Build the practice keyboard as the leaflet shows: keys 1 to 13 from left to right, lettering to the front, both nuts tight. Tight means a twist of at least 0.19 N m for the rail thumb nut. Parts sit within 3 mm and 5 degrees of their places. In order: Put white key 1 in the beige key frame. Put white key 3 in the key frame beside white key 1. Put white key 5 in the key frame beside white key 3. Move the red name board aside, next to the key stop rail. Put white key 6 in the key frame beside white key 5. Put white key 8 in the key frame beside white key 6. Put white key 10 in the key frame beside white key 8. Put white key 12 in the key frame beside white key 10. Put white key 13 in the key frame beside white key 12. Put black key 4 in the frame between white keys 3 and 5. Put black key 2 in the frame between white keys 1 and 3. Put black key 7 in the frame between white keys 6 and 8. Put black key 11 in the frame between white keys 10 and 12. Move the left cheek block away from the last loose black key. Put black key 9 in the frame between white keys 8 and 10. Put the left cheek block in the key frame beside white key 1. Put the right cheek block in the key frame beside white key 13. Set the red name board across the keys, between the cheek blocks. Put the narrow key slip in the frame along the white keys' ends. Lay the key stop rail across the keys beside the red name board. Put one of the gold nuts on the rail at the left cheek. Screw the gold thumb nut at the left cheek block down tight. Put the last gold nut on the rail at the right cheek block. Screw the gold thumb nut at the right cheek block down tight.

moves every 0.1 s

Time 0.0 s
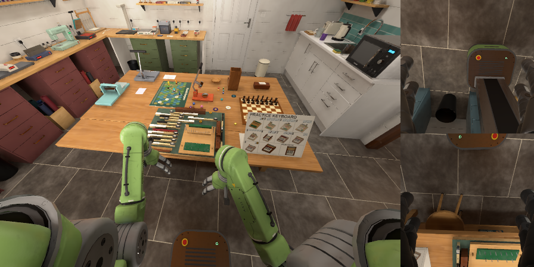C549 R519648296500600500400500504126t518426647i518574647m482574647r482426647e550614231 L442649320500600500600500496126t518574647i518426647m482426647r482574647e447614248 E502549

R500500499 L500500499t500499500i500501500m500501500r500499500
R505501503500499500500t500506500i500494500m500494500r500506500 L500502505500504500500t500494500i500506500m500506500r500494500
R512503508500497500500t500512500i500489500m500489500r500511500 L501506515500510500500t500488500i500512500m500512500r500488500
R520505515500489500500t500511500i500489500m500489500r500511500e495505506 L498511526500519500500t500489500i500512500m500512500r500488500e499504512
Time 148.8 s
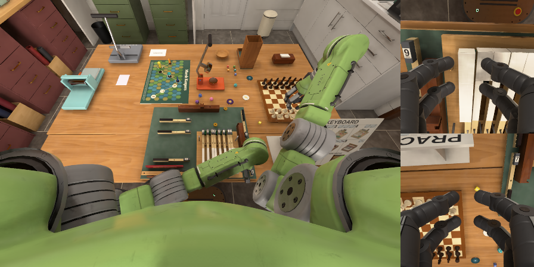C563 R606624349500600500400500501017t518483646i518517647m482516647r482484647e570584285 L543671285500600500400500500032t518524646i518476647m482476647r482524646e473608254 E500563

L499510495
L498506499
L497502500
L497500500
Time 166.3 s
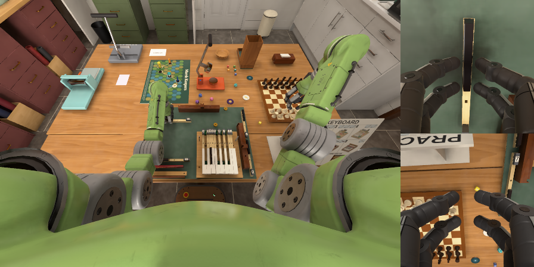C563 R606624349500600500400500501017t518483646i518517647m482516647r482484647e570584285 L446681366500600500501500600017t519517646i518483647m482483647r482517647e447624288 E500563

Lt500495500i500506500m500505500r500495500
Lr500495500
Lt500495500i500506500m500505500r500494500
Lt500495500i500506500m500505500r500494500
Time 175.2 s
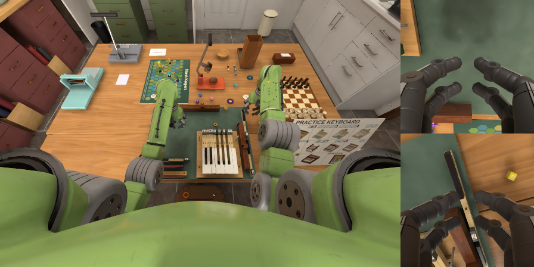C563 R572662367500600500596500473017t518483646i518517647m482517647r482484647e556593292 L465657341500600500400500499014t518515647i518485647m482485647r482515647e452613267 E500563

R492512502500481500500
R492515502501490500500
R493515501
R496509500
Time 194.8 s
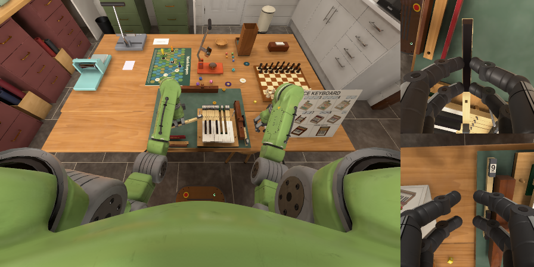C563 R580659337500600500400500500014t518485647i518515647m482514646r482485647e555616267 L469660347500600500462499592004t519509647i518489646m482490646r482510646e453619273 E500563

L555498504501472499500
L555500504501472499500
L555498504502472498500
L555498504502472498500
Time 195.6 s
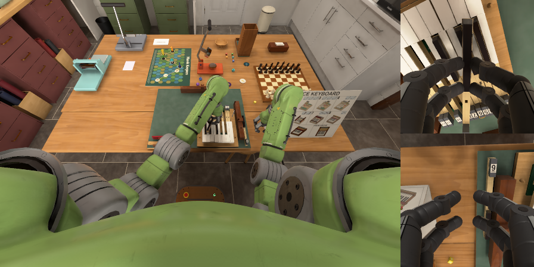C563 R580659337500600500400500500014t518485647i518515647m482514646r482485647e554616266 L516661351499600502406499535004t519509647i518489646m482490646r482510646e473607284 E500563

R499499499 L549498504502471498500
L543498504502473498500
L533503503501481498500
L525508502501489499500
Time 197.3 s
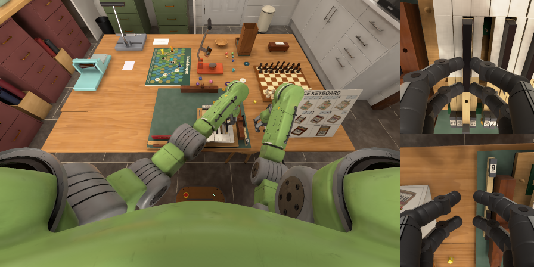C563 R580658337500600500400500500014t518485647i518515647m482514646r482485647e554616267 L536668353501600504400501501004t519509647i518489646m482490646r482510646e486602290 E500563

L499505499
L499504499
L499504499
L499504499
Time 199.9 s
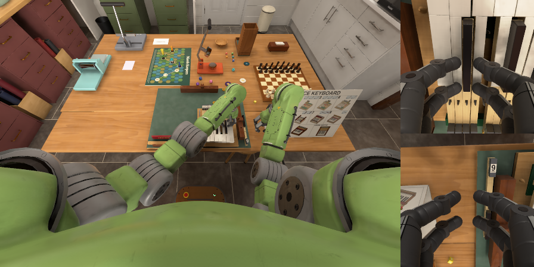C563 R580658337500600500400500500014t518485647i518515647m482514646r482485647e554616267 L536674353501600500400501501014t519514647i518484647m482485646r482515646e487602293 E500563

L495480498
L485474497i500501500
L472476494
L458482492t500501500
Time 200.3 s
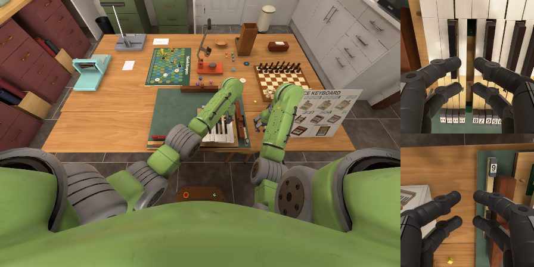C563 R580658337500600500400500500014t518485647i518515647m482514646r482485647e554616266 L530665352501600501400501501014t519514647i518485647m482485646r482515646e482602290 E500563

Rt500497500i500502500m500503501r500497500 L450489490
Rt500492500i500508500m500509501r500491500 L446493490
R499498499t500488500i500511500m500512501r500488500 L446494490
R497493500m500510500 L446494490
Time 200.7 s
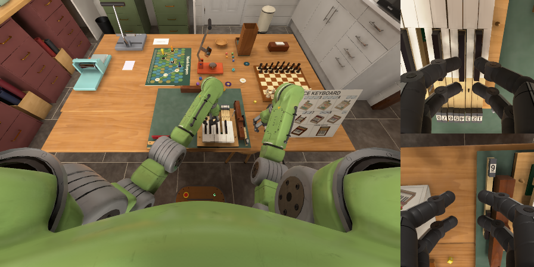C563 R580658337500600500400500500031t518476647i518523647m482523647r482477647e555616267 L507661348502600501400502501014t519515647i518485647m482485646r482515646e470606281 E500563

R492489502t500495500 L446494490e475508484
R482495506 L446493490e476507484
R474506509 L446494490e478504485
R469514511e496505503 L447494490499500502500e480503485
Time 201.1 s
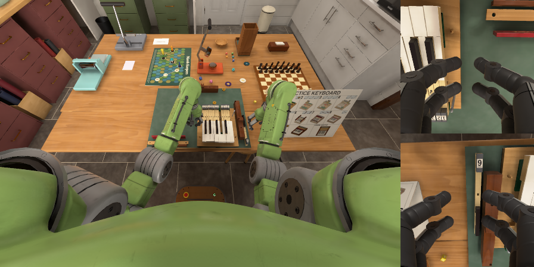C563 R572658340500600500400500500037t518473647i518526647m482527647r482473647e553615268 L485657345501600501400501501014t519515647i518485647m482485646r482515646e459609273 E500563

R469517512 L450494491
R473518510 L456495492
R479517507 L464498493
R486514504 L474503494
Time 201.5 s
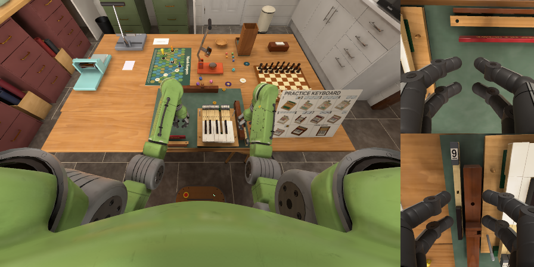C563 R562665344500600499400500500037t518473647i518526647m482527647r482473647e551619270 L468656342501600501400501501014t519515647i518485647m482485646r482515646e453610268 E500563

R492512502 L484507496
L492506498
R500502500
R500500499
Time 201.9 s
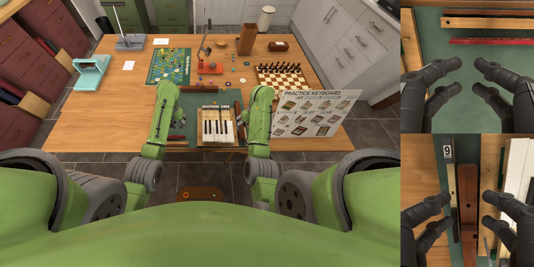C563 R561668345500600500400500500037t518473647i518526647m482527647r482473647e550620270 L465658341500600500400500501014t519515647i518485647m482485646r482515646e452611267 E500563

hold
R500500499
R499508499
R498516499
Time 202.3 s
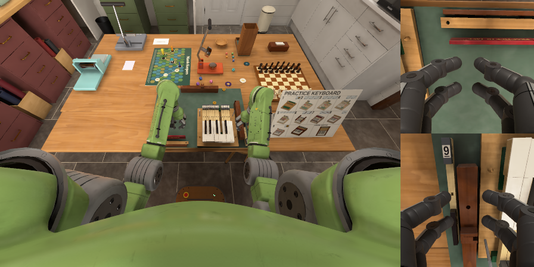C563 R561671345500600500400500500037t518473647i518526647m482527647r482473647e550621270 L465658341500600500400500501014t519515647i518485647m482485646r482515646e452611267 E500563

R499519499
R500517500
R500515499
R499513499
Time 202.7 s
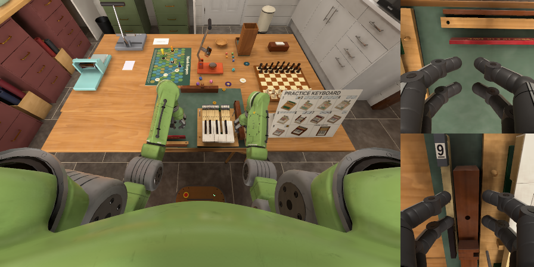C563 R560678345500600500400500500037t518473647i518526647m482527647r482473647e550624269 L465658341500600500400500501014t519515647i518485647m482485646r482515646e452611267 E500563

R499508499
hold
R500499499
Rt500503500i500496500m500497500r500503500
Rt500505500i500494500m500495500r500506500
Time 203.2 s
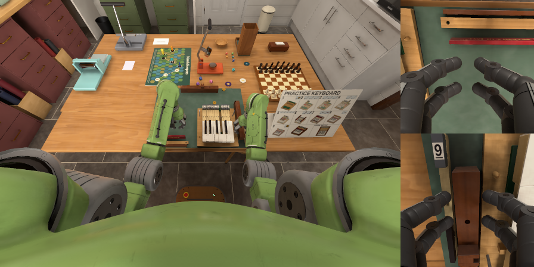C563 R560679345500600500400500500036t518474647i518526647m482527647r482473647e550625269 L465658341500600500400500501014t519515647i518485647m482485646r482515646e452611267 E500563

Rt500505500m500495500
Rt500505500i500494500m500495500r500506500
Rt500505500i500499500m500495500r500506500
Rt500501499i500498499m500499499r500502499
Rt500509497i500485494m500486495r500514495
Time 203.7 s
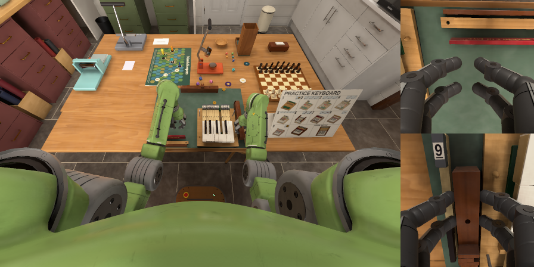C563 R560679345500600500400500500027t518479647i518522647m482522647r482479647e550625269 L465658341500600500400500501014t519515647i518485647m482485646r482515646e452611267 E500563

Rt500518492i500472487m500474488r500526488
Rt500524489i500464482m500466483r500534482
Ri500466483m500467484r500534483
hold
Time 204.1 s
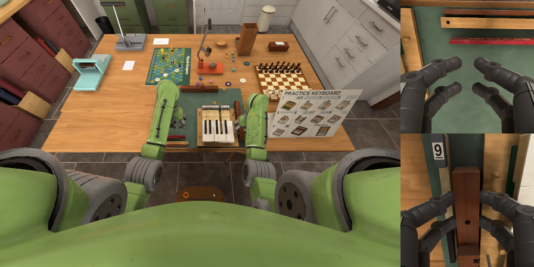C563 R560679345500600500400500500023t518480646i518520646m482520646r482480646e550625269 L465658341500600500400500501014t519515647i518485647m482485646r482515646e452611267 E500563

Rr500533484
hold
R500497499
R500488499
R500478499
R500465500
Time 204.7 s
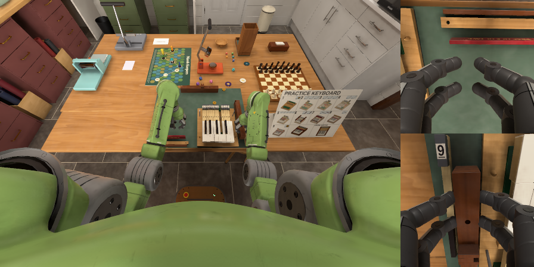C563 R560677345500600500400500500023t518480646i518520646m482520646r482480646e550624269 L465658341500600500400500501014t519515647i518485647m482485646r482515646e452611266 E500563

R499458504
R499462520
R499473537
R500485550
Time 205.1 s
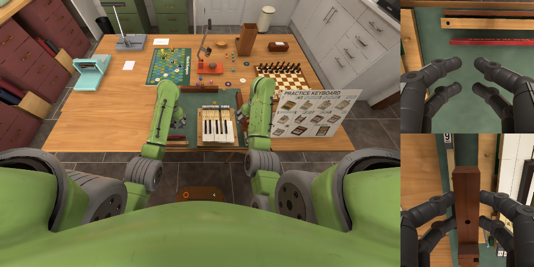C563 R560661353500600500400500500023t518480646i518520646m482520646r482480646e551616279 L465658342500600501400500501014t519515647i518485647m482485646r482515646e452611267 E500563

R500495554
R499499555
R499501553
R500511541
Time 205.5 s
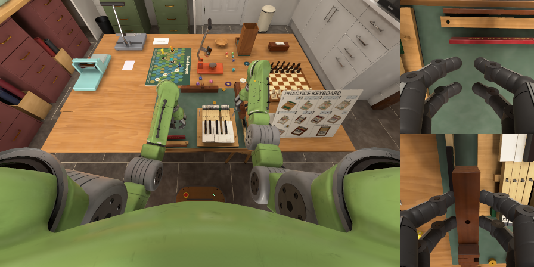C564 R560661375500600498400500500023t518480646i518520646m482520646r482480646e552608300 L465658341500600500400500501014t519515647i518485647m482485646r482515646e452611266 E500563

R500524527
R499531513
R499529505
R499523499
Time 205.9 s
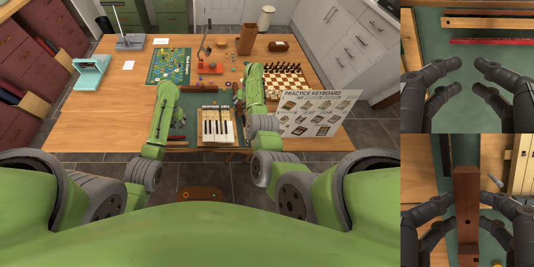C563 R560671383500600498400500500023t518480646i518520646m482520646r482480646e552607307 L465658341500600500400500501014t519515647i518485647m482485646r482515646e452611266 E500563

R499516498
R500512499
R500509499
R500504499
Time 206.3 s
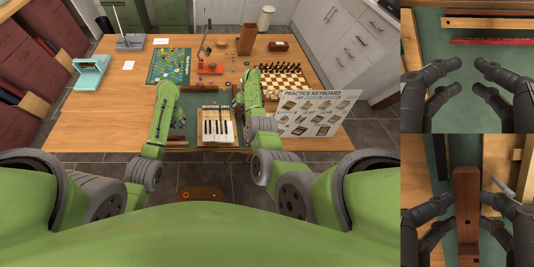C563 R560679383500600499400500500023t518480646i518520646m482520646r482480646e552609307 L465658341500600500400500501014t519515647i518485647m482485646r482515646e452611266 E500563

hold
R499499499
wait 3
R500499499t500512496i500482494m500482494r500518494
Rt499500500i500499500m500499500r500501500
Rt500499500i500501500m500501500r500499500
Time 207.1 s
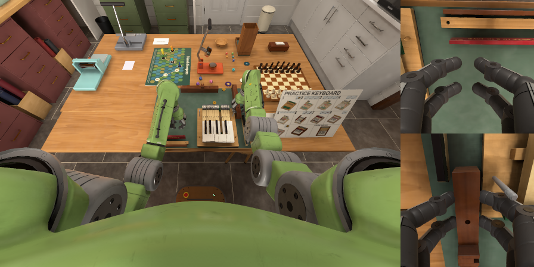C563 R560679383500600500400500500024t518480646i518520646m482520646r482480646e552609306 L465658341500600500400500501014t519515647i518485647m482485646r482515646e452611266 E500563

Rt500499500i500501500m500501500r500499500
Rt500499499i500501499m500501499r500499499
Rt500498499i500502499m500502499r500498499
Rt500498499
Rt500498500i500502500m500502500
Rt500499501i500502501r500498501
Rt500499501m500502501r500498501
Rt500499501
Ri500501500r500499500
hold
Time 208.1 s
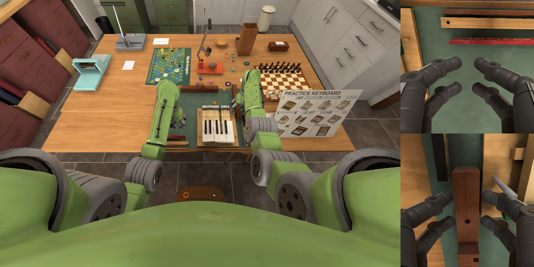C563 R560679383500600500400500500035t518475646i518525647m482526646r482475647e552609306 L465658341500600500400500501014t519515647i518485647m482485646r482515646e452611266 E500563

R500494498
R500484498
R500471498
R500460497
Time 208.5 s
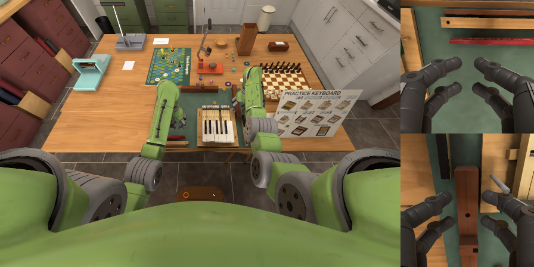C563 R560673383500600500400500500035t518474647i518526647m482526647r482474647e552608305 L465658341500600500400500501014t519515647i518485647m482485646r482515646e452611266 E500563

R501460494500493500500
R502471490500482500500
R503484488499472500500t500505500i500495500m500495500r500505500
R503492489499465500500
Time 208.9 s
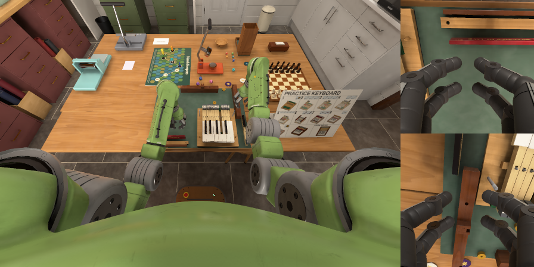C563 R561661381500600501401500483035t518475647i518526647m482526647r482474647e553606303 L465658341500600500400500501014t519515647i518485647m482485646r482515646e452611266 E500563

R503496491499461500500t500505500i500495500m500495500r500505500
R503498491499460499500t500505500i500495500m500495500r500505500
R503499490500460499500t500501500i500499500m500499500r500501500
R502499489500459500500t500506498i500491497m500491497r500509497
